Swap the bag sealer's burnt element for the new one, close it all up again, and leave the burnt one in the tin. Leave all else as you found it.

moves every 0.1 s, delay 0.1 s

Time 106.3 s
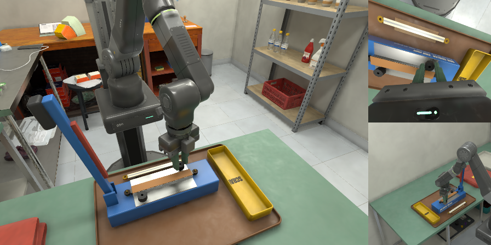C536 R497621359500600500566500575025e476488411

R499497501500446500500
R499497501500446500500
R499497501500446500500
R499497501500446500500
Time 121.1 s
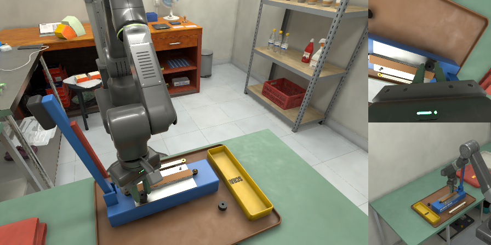C536 R472621333500600500435500424024e463494395

R500499501500449500500
R500499501500449500495
R500499501500449500500
R500499501500448500500
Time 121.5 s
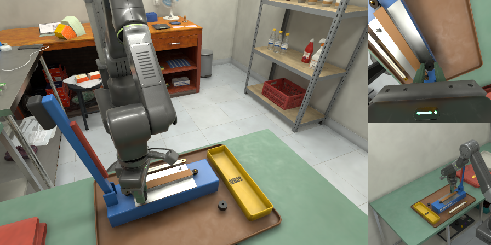C536 R471621333500600500505500400024e463494395

R500499501500448500500
R500499501500449500500
R500499501500449500500
R500499501500449500500
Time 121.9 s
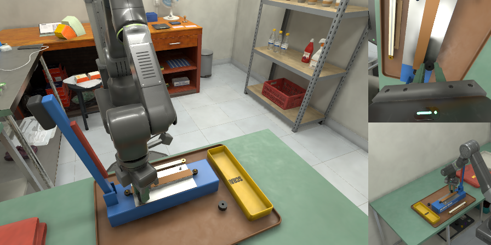C536 R472621333500600500573500432023e463494395

R500500502500448500500
R500500502500448500500
R500500502500449500500
R499500502500449500500
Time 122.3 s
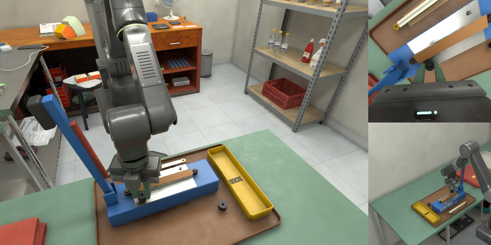C536 R472621333500600500600500503023e463494395

R499500502500449500500
R499500502500449500500
R499500502500452500500
R499500502500470500500
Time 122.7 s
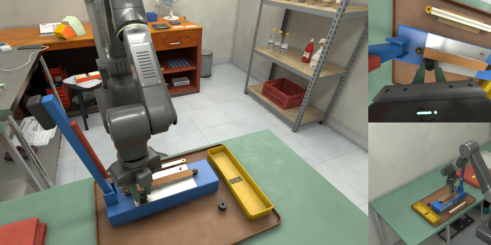C536 R472621333500600500571500571023e463494395

R499500501500489500500
hold
hold
R499500501500502501511
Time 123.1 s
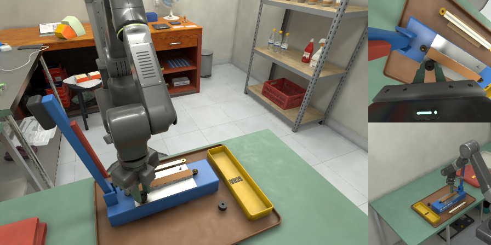C536 R472621333500600500556500583023e463494395

R499500501500507501500
R499500501500524500500
R499500501500542500500
R499499501500550500500
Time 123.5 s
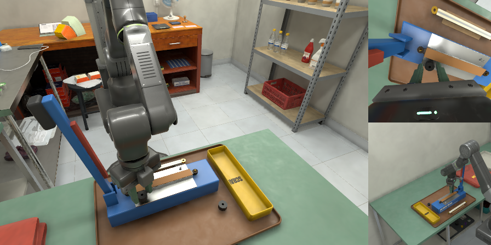C536 R472621333500600500575500566034e463494395

R500499501500551500500
R500499501500551500500
R500499501500551500500
R500499501500551500500
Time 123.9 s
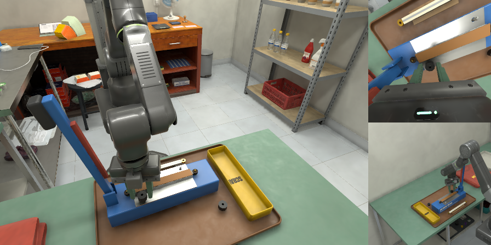C536 R471621333500600500600500496034e463494395

R500499501500552500500
R500500500499552500500
R500500500499551500500
R500499501500551500500
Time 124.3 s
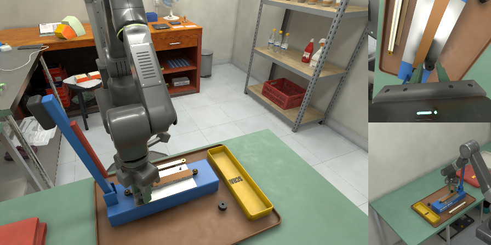C536 R472621333500600500568500427034e463494395

R500499501500551500500
R500499501500551500500
R500499501500551500500
R499499501499552500500
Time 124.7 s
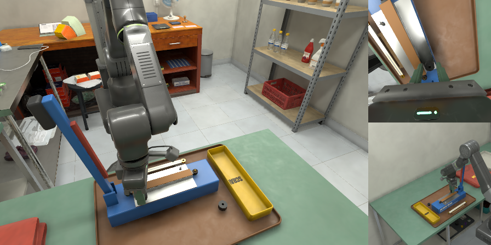C536 R472621333500600500498500400034e463494395

R499500501499552500500
R500500501500551500500
R500499501500547500500
R500499501500530500500
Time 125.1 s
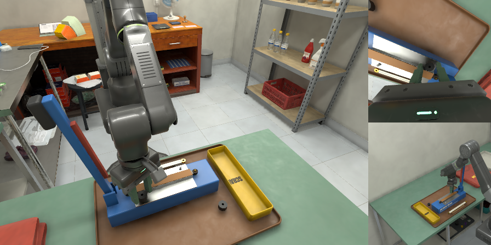C536 R472621333500600500430500429034e463494395

hold
hold
hold
R499499501500499500485
R499499501500494500500
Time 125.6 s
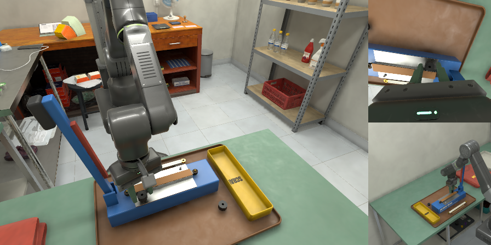C536 R472621333500600500418500442034e464494395

R500499501499476500500
R500499501499458500500
R500499501500450500500
R500499501501449500500
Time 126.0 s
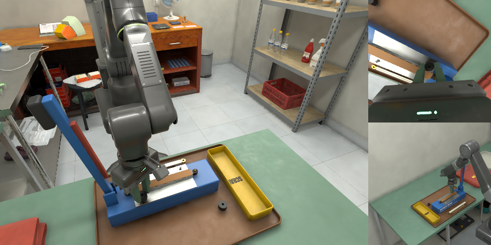C536 R472621333500600499450499413024e463493395

R500499501501449500495
R500499501500449499500
R500499501500449499500
R500499501500448500500
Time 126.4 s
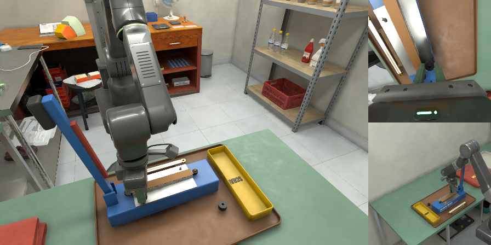C536 R472621333500600500524500403024e463493395

R500499501500448500500
R500499501500449500500
R500499501500449500500
R500499501500449500500
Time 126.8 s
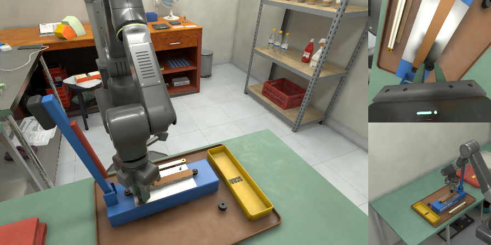C536 R472621333501600500585500447024e463493395

R500499502500449500500
R499499502500448500500
R499499502500448500500
R499499502500449500500
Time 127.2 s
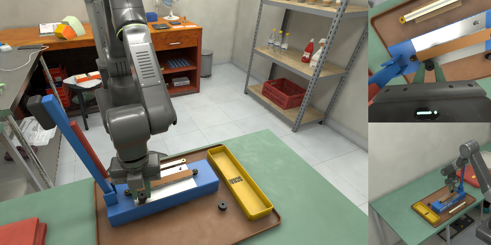C536 R472621333500600500598500522024e463494395

R499499502500449500500
R499499502500452500500
R499499501500470500500
R499499501500489501500
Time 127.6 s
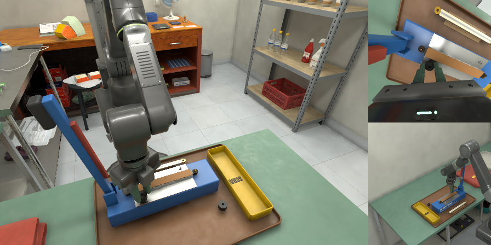C536 R472621333500600500560499580024e463493395

hold
hold
R499499501500502500511
R499499501500507500500
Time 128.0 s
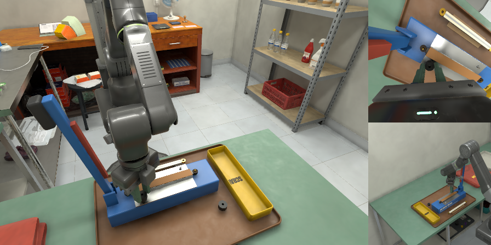C536 R472621333500600500556500583024e463494395

R499499501500524500500
R499499501500542500500
R499499501500551500500
R500499501500552500500
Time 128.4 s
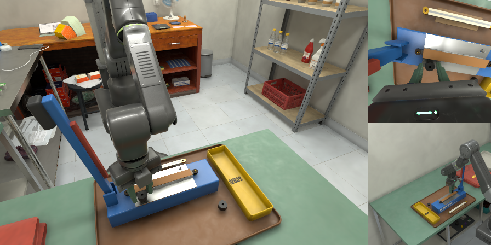C536 R471621333500600501586500551035e463494395

R500500501500551500500
R500500501500551500500
R500499501500551500500
R500499501500551500500
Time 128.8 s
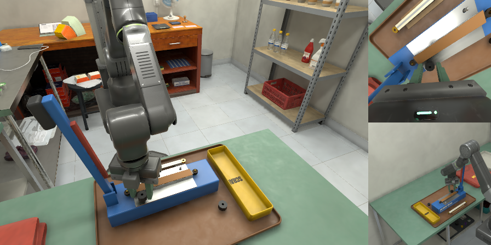C536 R472621333500600501597500476035e463494395

R500499501500552500500
R500499500500552500500
R500499500500551500500
R499500501500551500500
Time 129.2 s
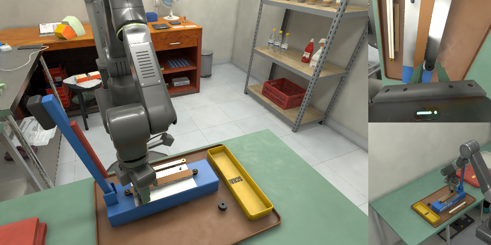C536 R472621333500600500553500415035e463493395

R499500501500551500500
R500499501500551500500
R500499501500551500500
R500499501500552500500
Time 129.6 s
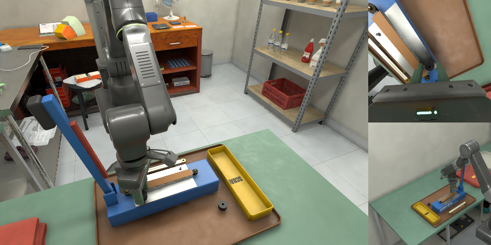C536 R472621333501600500479500402035e463494395

R500499501500552500500
R500499501500548501500
R499499501500530501500
hold
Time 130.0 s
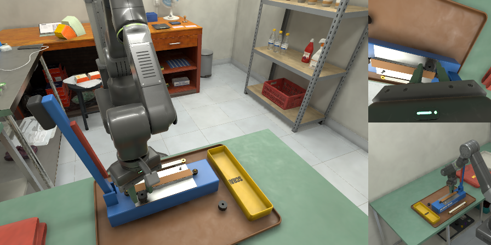C536 R472621333500600500420500440035e463493395

hold
hold
R500500501499498500485
R500500501499493500500
R500499501500476500500
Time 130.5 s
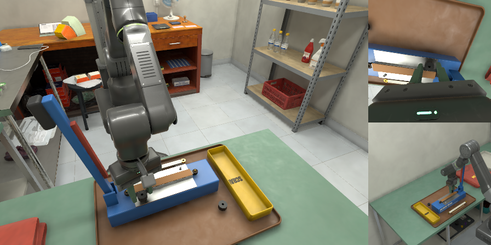C536 R471621333500600500419500442035e463493395

R500499501500459500500
R500499501500451500500
R500499501500449500500
R500499501500449500500
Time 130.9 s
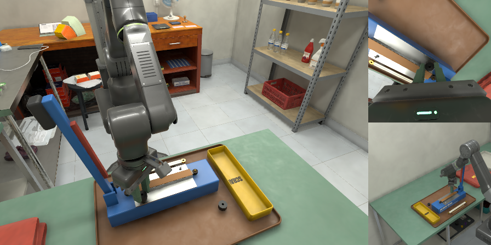C536 R472621333500600499458499409024e463493395

R500499501501449500495
R500499501501448500500
R500500501500448500500
R500500501500449500500
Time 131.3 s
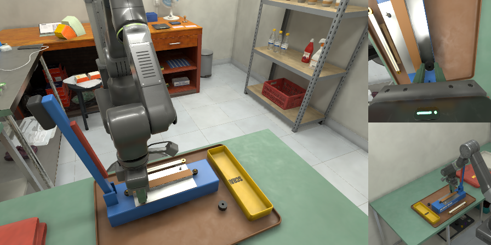C536 R472621333500600500534500406024e463493395

R500500501500449500500
R500500501500449500500
R500500501500448500500
R499500501500448500500
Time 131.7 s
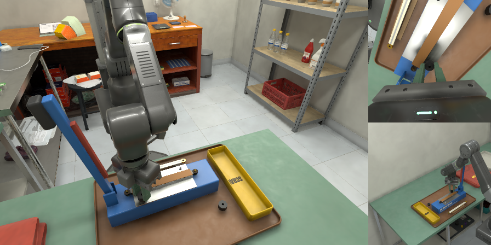C536 R472621333500600500590500456024e463493395

R499500501500449500500
R499500501500449500500
R499500501500449500500
R499500501500449500500
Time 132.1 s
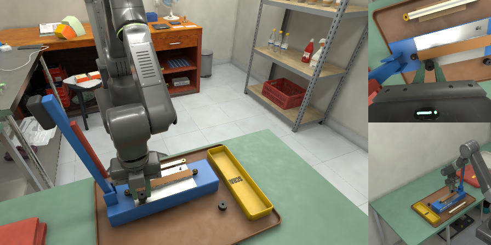C536 R472621333500600500595500531024e463493395

R499500501500452500500
R499500501500470500500
R499500501500489500500
hold
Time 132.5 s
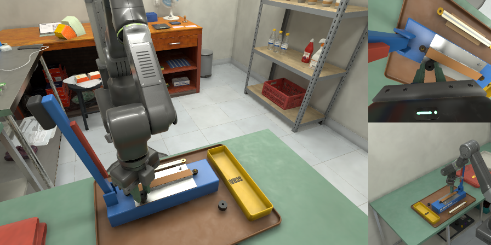C536 R472621333500600500558500581024e463493395

hold
R499500501500502501511
R499500501500507501500
R499500501500524500500
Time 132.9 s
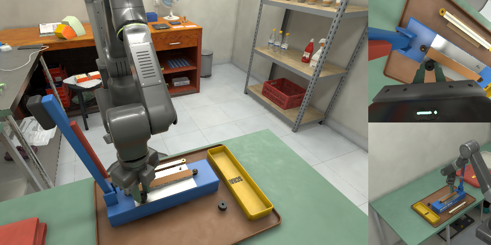C536 R472621333500600500557500582024e463494395

R499500501500542500500
R499500501500551500500
R500499501500552500500
R500499501500551500500
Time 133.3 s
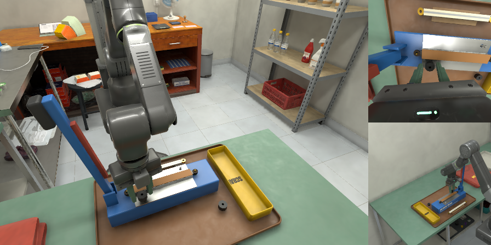C536 R471621333500600501591500542035e463494395

R500499501500551500500
R500499500500551500500
R500499500500551500500
R500499501500551500500
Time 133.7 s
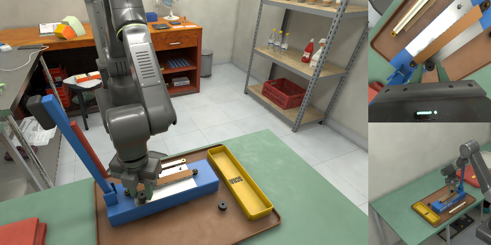C536 R472621333500600501594500467035e463494395

R500500501499552500500
R500500501499552500500
R500499501500551500500
R499499501500551500500
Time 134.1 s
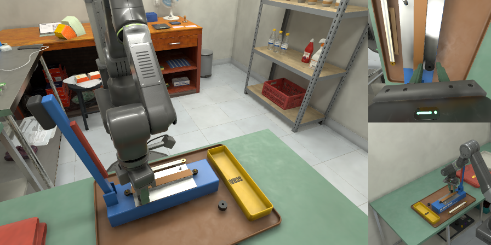C536 R472621333500600500544500410035e463493395

R499499501500551500500
R500499501500551500500
R500499501500551500500
R500500501500552500500
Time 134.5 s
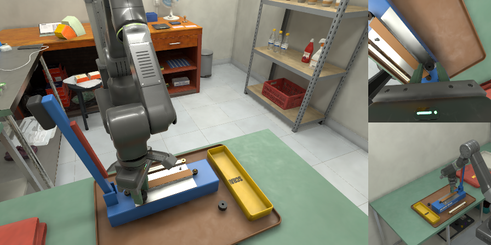C536 R472621333500600500470500405035e463493395

R500500501500548500500
R500499501500530500500
hold
hold
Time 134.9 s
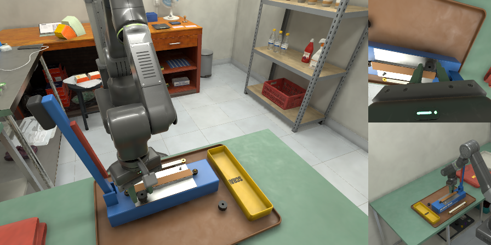C536 R472621333500600500419500442035e463493395

hold
R500500500500498500485
R499500501500494500500
R499499501500477500500
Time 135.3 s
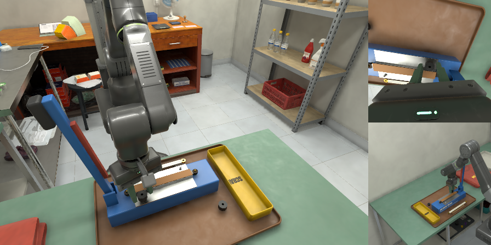C536 R472621333500600500419500442035e463494395

R500499501499458500500
R500499501499450500500
R500499501500449500500
R500499501500449500495
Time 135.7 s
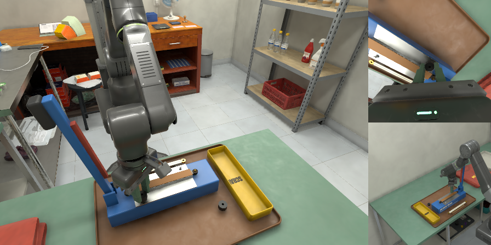C536 R472621333500600500459500409024e463493395

R500499501500449500500
R500499501500448500500
R500499501500448500500
R500499501500449500500
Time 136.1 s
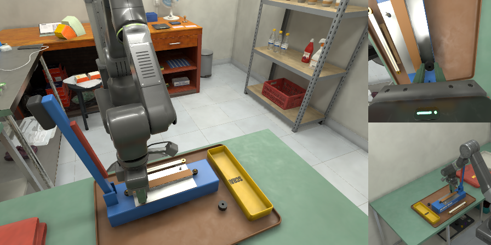C536 R472621333500600500534500406023e463493395

R500499501500449500500
R500499501500449500500
R500499501500449500500
R500499502500448500500
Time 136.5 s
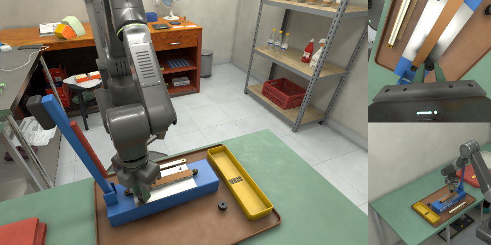C536 R472621333500600500590500456023e463493395

R500499502500448500500
R499499502500449500500
R499499502500449500500
R499499502500448500500
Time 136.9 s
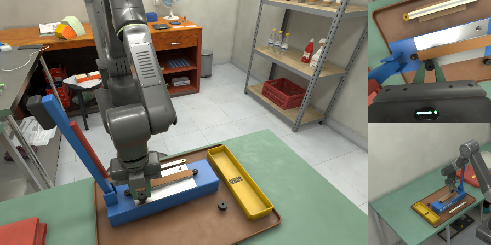C536 R472621333500600500595500531023e463493395

R499499501500452500500
R499499501500470500500
hold
hold
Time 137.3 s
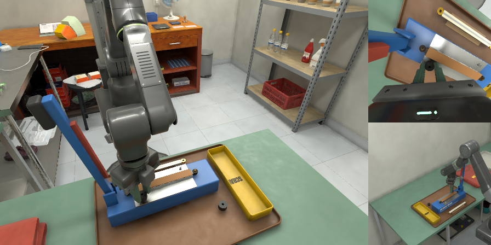C536 R472621333500600500558500582023e463494395

hold
R499499501500502501511
R499499501500507501500
R499499501500524500500
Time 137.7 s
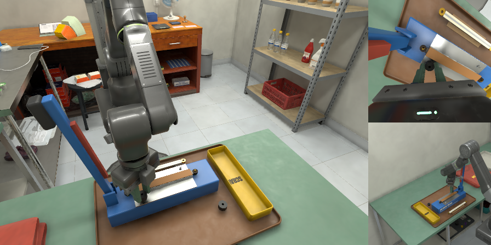C536 R472621333500600500558500581025e463494395

R499499501500542500500
R500500501500550500500
R500500501500551500500
R500499501500551500500
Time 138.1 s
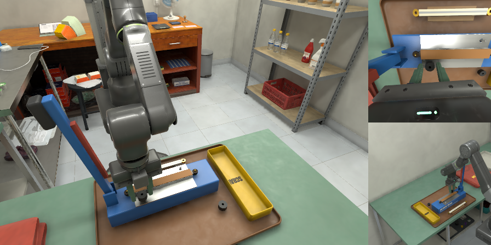C536 R471621333500600501594500533034e463494395

R500499501500551500500
R500499501499551500500
R500499501499552500500
R500499501500552500500
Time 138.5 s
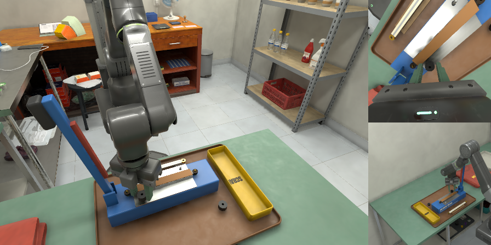C536 R472621333500600500591500458034e463493395

R500500501500551500500
R500500500500551500500
R500499501500551500500
R499499501500551500500
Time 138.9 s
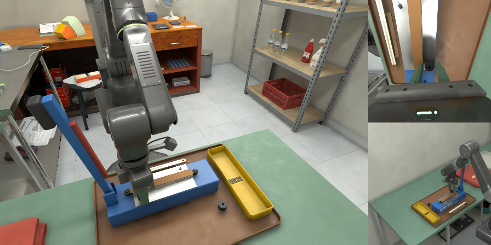C536 R472621333500600500536500407034e463494395

R499499501500551500500
R500499500499552500500
R500499500499552500500
R500499501500551500500
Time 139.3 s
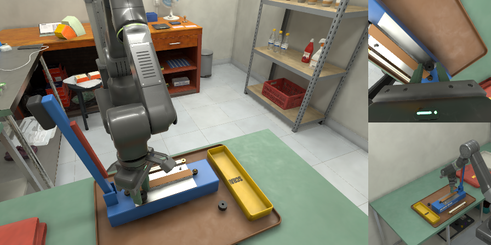C536 R472621333500600500460500408034e463493395

R499500501500547500500
R500500501500530500500
hold
R500499501
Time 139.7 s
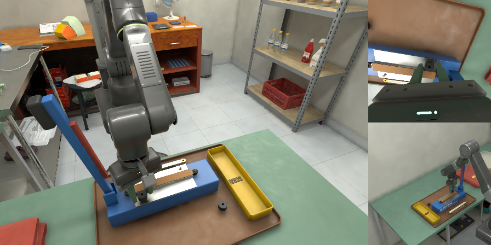C536 R472621333500600500418500443034e463494395

hold
R499499501499500500485
R499499501499499500500
R500499501500493500500
R500499501500476500500
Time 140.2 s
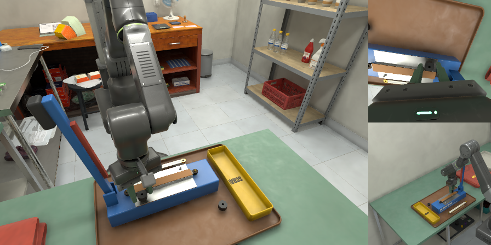C536 R471621333500600499418499442034e463493395

R500500501500459500500
R500500501500451500500
R500500501500449500500
R500500501500448500493
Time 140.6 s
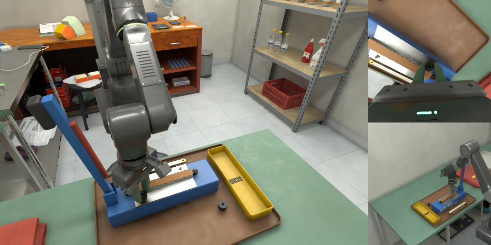C536 R472621333500600499458500409025e463493395

R500500501500448500504
R500500501500449500500
R500499501500449500500
R500499501500449500500
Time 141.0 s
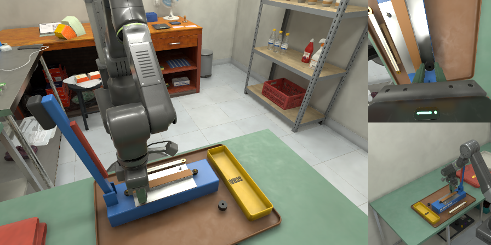C536 R472621333500600500534500406025e463493395

R500499501500448500500
R500499501500448500500
R499499501500449500500
R499499501500449500500
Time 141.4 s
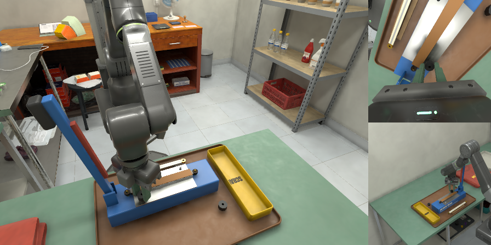C536 R472621333501600500590500456025e463493395

R499499501500449500500
R500499501500448500500
R500499501500448500500
R499499501500449500500
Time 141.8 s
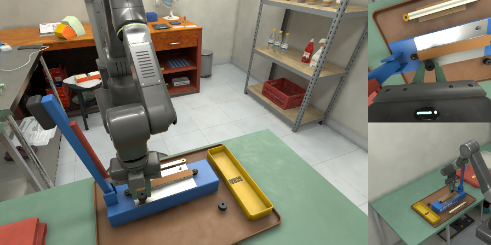C536 R472621333500600501595500531025e463493395

R499499501500452500500
R499499501500470500500
R499499501500489500500
hold
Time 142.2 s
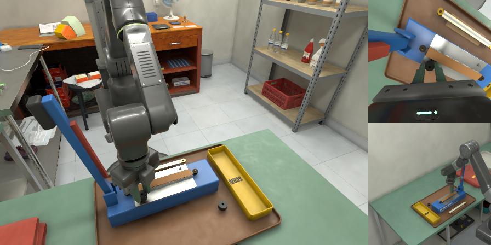C536 R472621333500600500558500582025e463493395

hold
R499499501500503500510
R499499501500507500509
R499499501500524500500
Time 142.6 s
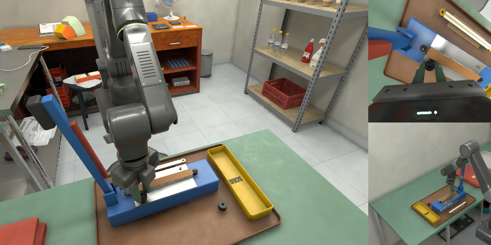C536 R472621333500600500557500582025e463493395

R499499501500542500500
R500499501500551500500
R500500501500552500500
R500500501500551500500
